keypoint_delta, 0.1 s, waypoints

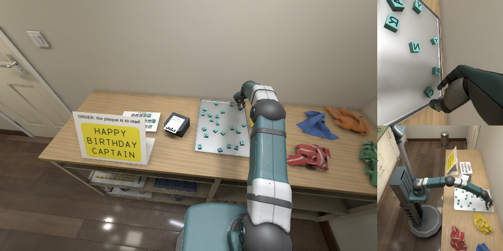R 358 699 757, 47 88 2, -43 21 88, 17, tips 15 24 125, 15 70 125, 6 43 74. Base. Camera 747, 0 77 64, 100 0 0

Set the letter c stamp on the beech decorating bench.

R502504500500500496496501504t500500500i500500500m500500500 B501500500
